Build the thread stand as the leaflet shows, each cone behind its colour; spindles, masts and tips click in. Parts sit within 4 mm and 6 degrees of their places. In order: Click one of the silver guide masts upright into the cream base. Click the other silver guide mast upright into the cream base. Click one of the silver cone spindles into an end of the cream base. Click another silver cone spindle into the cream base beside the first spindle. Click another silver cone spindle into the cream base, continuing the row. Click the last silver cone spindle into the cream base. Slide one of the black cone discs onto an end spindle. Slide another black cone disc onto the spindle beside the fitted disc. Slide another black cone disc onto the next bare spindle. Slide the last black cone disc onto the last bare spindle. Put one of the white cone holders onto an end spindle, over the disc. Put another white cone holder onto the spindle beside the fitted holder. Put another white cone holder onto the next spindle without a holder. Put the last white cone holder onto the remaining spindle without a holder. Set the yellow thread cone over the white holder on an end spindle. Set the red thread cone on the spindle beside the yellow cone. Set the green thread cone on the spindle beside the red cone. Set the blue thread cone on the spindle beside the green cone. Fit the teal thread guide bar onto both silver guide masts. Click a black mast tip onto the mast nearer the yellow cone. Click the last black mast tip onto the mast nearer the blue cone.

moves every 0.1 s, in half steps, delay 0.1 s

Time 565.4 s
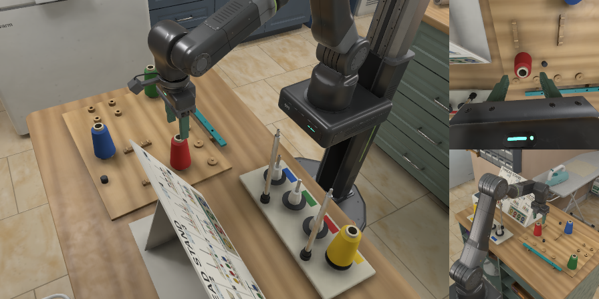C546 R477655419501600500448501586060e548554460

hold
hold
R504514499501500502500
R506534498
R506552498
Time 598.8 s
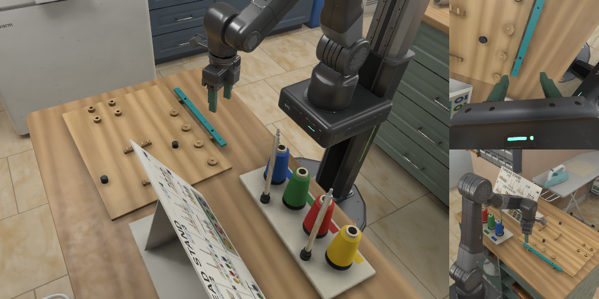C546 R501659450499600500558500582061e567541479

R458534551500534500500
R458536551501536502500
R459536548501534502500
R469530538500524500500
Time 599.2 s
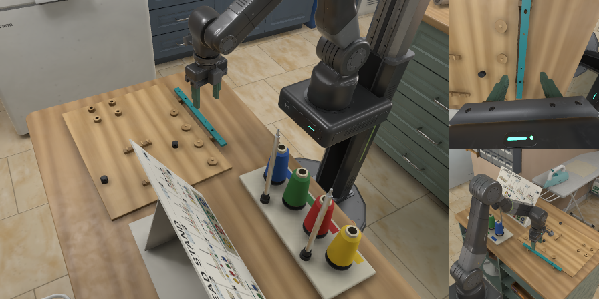C546 R492667462499600500578500563061e557545479

R482522524500516500500
R493510512501508502500
R501502504
hold
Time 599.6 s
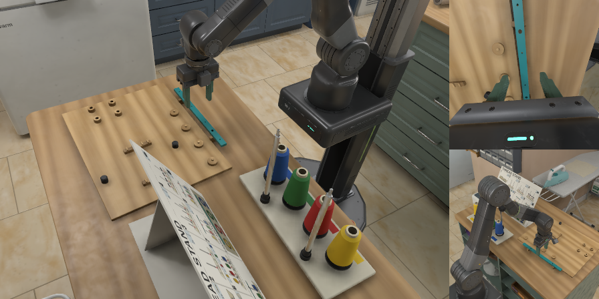C546 R486673467499600500586500552061e550547479

hold
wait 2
R502498499
R504498499
hold
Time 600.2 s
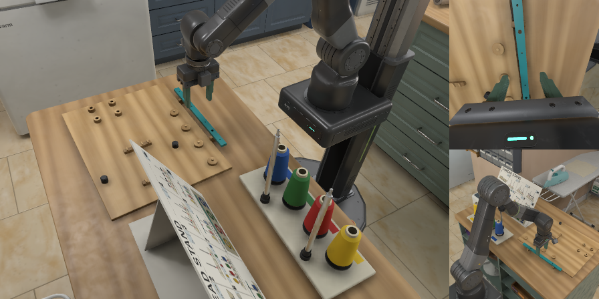C546 R487673467499600500586501552061e550547479

hold
hold
R499512498500500500470
R499528498
R501544498
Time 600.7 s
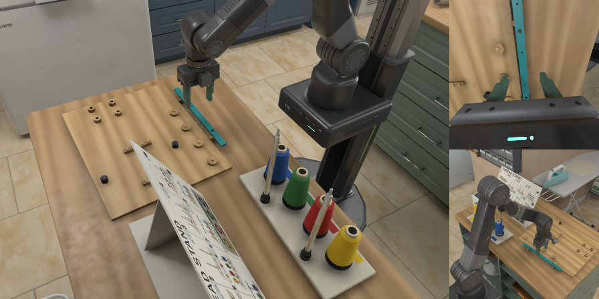C546 R487674467499600500586501552061e550548478

R501554498
R500548500
R501532502
R502514501
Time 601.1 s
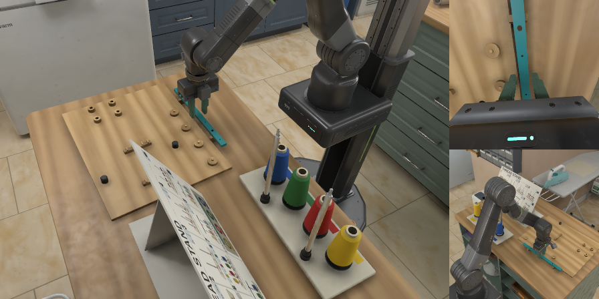C546 R487684467499600501586500552031e543552475

hold
hold
hold
R502500499499500498469
hold
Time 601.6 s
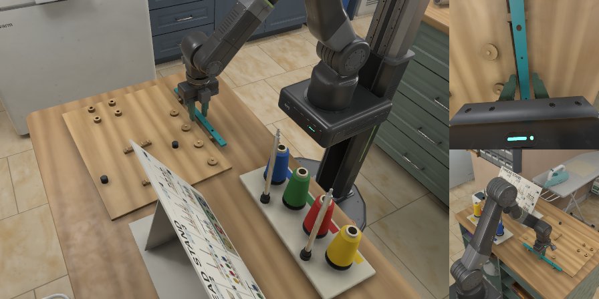C546 R487686467499600501586500552031e541553474

hold
R502498501
hold
hold
R502490499
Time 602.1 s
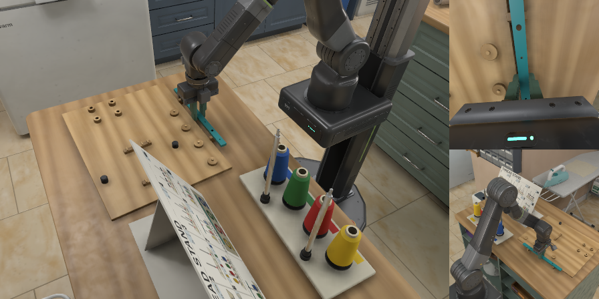C546 R487687467500600500586500552017e541553474

R505474496
R517454485
R534436466
R548430450500502500500
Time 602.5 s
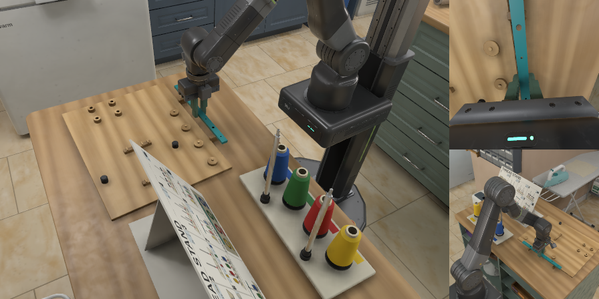C546 R488681465500600500586500552017e546550475

R557434441
R558438439500502500500
R559440436
R561444434498502501500
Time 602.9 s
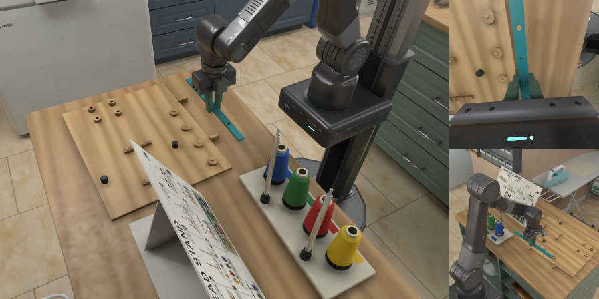C546 R499667453500600501586500551017e562543476

R560446432
R560446432499502498500
R560448430499502498500
R560450430
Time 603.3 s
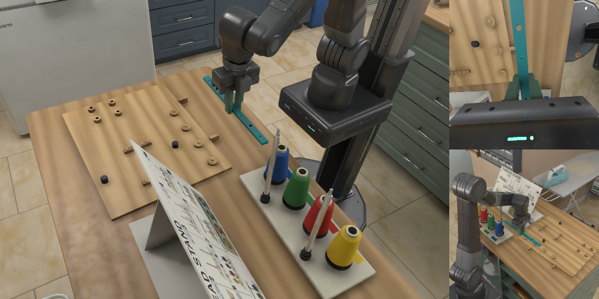C546 R513654438499600501587500549017e574540478

R559450428500502500500
R559452428
R559452426498502499500
R556454425498502499500
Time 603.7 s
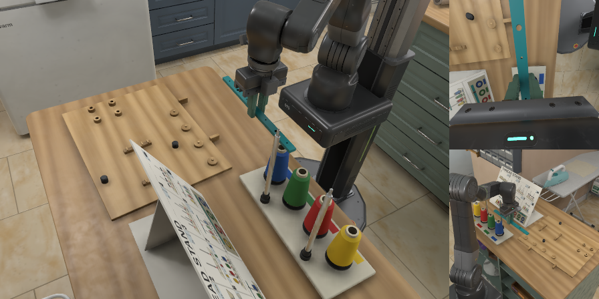C546 R526644421499600501588500548017e581539479

R556454425
R554456423500502500500
R553456421
R550460418
